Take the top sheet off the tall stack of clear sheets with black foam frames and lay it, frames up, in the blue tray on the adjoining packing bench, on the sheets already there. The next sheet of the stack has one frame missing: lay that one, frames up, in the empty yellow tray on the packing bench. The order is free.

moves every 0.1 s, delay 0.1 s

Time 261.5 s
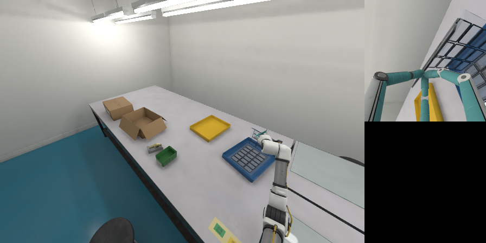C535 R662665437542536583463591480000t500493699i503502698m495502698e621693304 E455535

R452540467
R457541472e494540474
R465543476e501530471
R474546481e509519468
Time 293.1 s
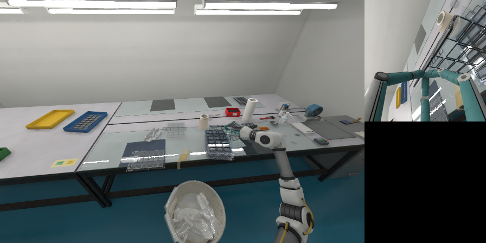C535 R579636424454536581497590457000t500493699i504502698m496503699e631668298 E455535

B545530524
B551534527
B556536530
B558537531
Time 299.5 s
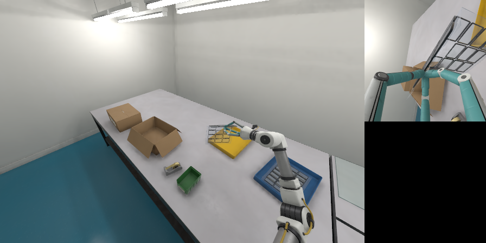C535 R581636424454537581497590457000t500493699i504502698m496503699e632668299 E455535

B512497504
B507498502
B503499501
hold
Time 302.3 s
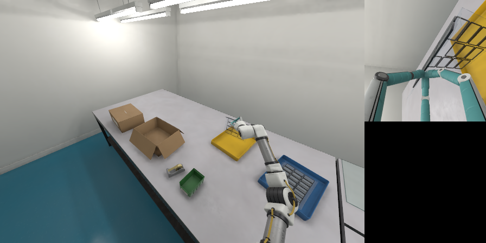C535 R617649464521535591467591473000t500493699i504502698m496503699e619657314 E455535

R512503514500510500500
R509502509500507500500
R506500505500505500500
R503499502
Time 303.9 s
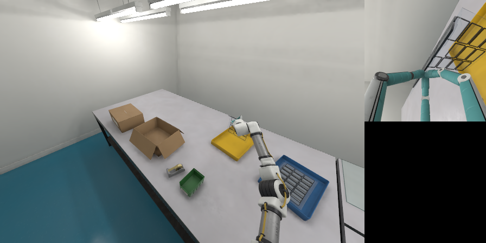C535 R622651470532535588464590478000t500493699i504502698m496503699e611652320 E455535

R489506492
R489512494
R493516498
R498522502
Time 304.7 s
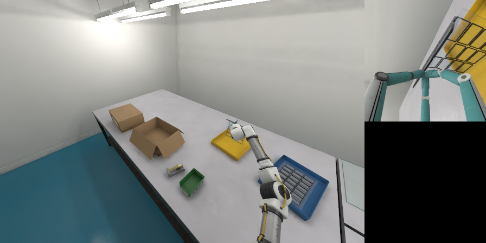C535 R618663470532535588464590478000t500493699i504502698m496503699e613655318 E455535

R459540463
R455540460500500500500
R456540461
R461541466
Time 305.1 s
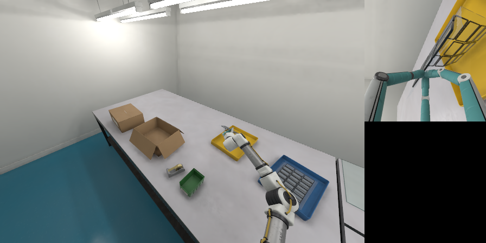C535 R605676459532534588464591478000t500493699i504502698m496503699e620660313 E455535

R468543472
R476546478
R483547484
R491542491
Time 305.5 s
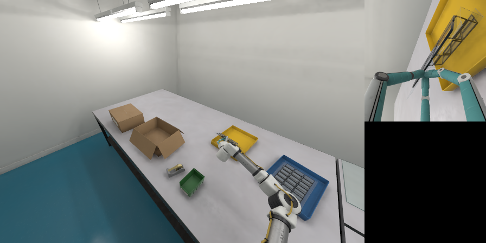C535 R595691450532534588464591478000t500493699i504502698m496503699e622663311 E455535

R498534497
R506528504499500501500
R513525509498500501500
R520523515498500502500
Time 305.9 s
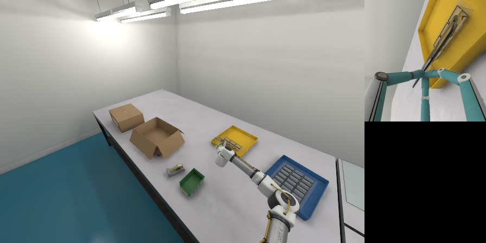C535 R594703450532535588463590478000t500493699i504502698m496503699e622663311 E455535

R525523519498500502500
R529522522498500502500
R531521524498500502500
R532519524498500503500
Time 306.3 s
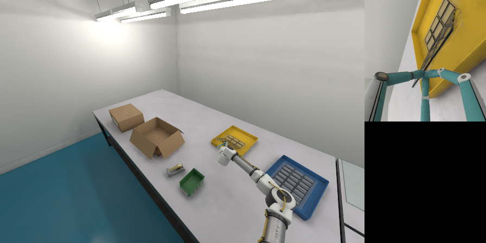C535 R602712457531538587461589475000t500493699i504502698m496503699e620663314 E455535

R531516524498500503500e478489520
R529513521e476488521
R525509518499500502500
R520505513
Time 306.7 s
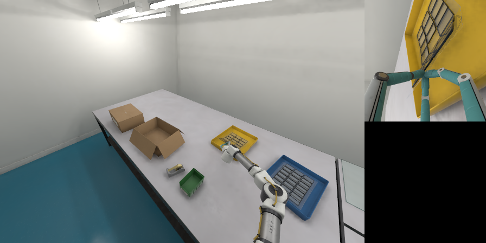C535 R612719465530541586459587473000t500494699i504502698m496503699e614661318 E455535

R514502509
R508500503
hold
hold
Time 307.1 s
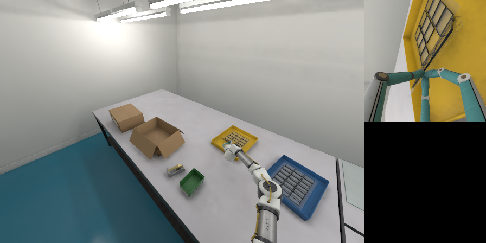C535 R617720469530541586458587473000t500494699i504502698m496503699e610658321 E455535

hold
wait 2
Rt500510497i489494495m512493495
Rt500503499i496498499m504498499
Rt500499500i501500500m499500500
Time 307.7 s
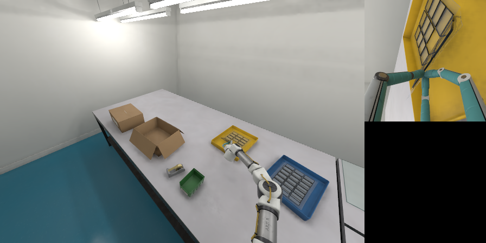C535 R617720469530541586458587473000t500493699i504502698m496503699e610658321 E455535

Rt500499500i501501500m499500500
Rt500499500i502501500m499501500
Rt500498500i502501500m499501500
Rt500494500i506503500m495503500
Rt500489500i511506500m490506500
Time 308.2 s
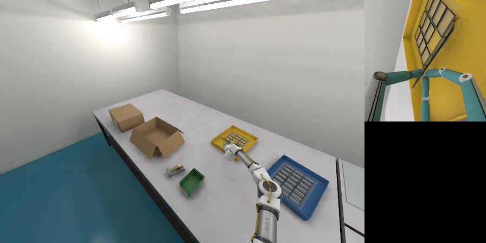C535 R617720469530541586458587473005t500490699i506504699m493505699e610658321 E455535

Rm490505500
Ri506503501
hold
hold
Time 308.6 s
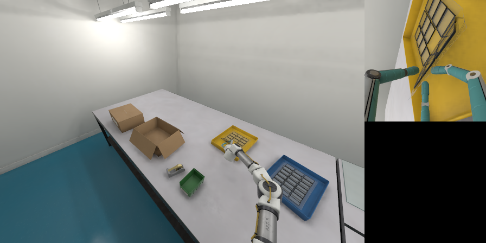C535 R617720469530541586458587473027t500480699i517510700m483510699e610658321 E455535

R499497496
R495494493
R490490490
R485485486
R483481483
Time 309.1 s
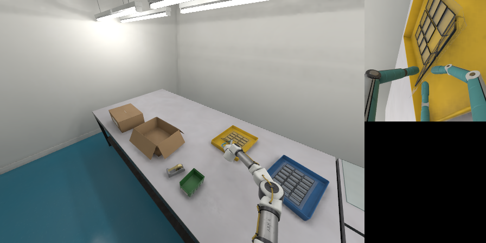C535 R615719467530541586458587473028t500480699i517510700m482510699e611659320 E455535

R483476483
R484471484
R484464485
R484457485
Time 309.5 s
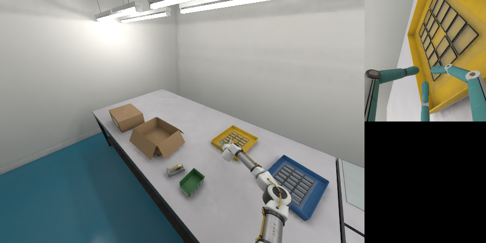C535 R610711463530541586458587473028t500480699i517510700m482510699e616661316 E455535

R482451483
R480449481501500499500
R477449479502500498500
R475450478503500496500
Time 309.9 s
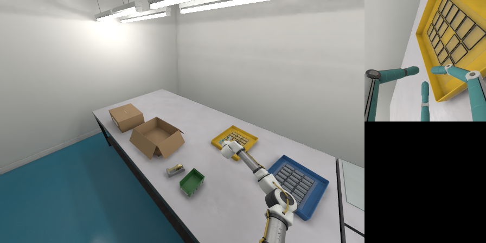C535 R604697458530541586458587473028t500480699i517510700m482510699e620664313 E455535

R475455478503500496500
R478460480503500496500
R482468484503500497500
R487476487
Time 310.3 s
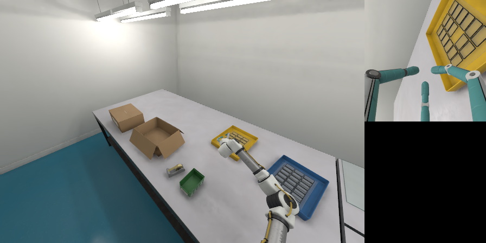C535 R596682452532537587462589476028t500480699i517510700m482510699e622665312 E455535

R492485492
R496491495501501499500
hold
hold
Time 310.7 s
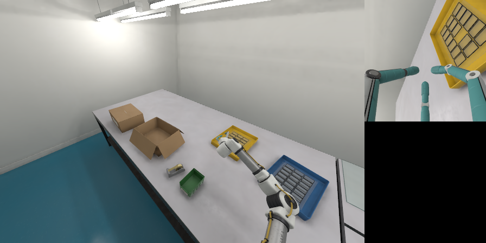C535 R594678450533535588463590478028t500480699i517510700m482510699e622665312 E455535

hold
hold
hold
hold
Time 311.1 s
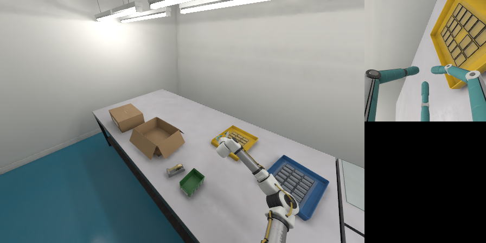C535 R594678450533535588464590478028t500480699i517510700m482510699e621664312 E455535

R500499499
hold
hold
hold
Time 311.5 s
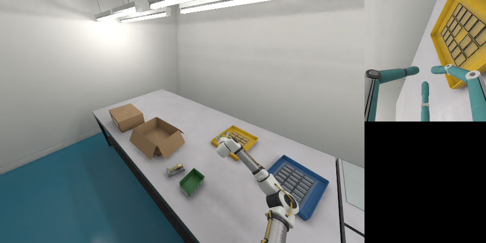C535 R594678450533535588464590478028t500480699i517510700m482510699e621664312 E455535

done
